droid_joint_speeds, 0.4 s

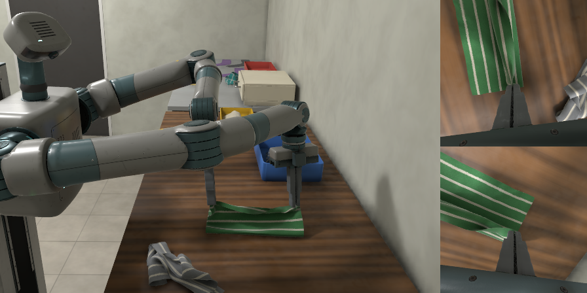R joints 98 -3 -97 48 -87 92 -56, 757 30 84, 9 -12 -99, 96 29 5, 2. L joints 108 27 -102 119 -85 67 92, 518 18 87, 11 -21 -97, -1 -98 21, 2. Torso joints 568. Base. Camera 567 -1032 676, -3 93 -37, 100 4 2

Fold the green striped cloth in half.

[-0.13, -0.14, 0.02, -0.24, 0.02, -0.10, 0.32, 1.00, -0.17, 0.28, -0.07, 0.14, -0.21, -0.21, -0.10, 1.00, 0.000, 0.000, 0.000, 0.000]
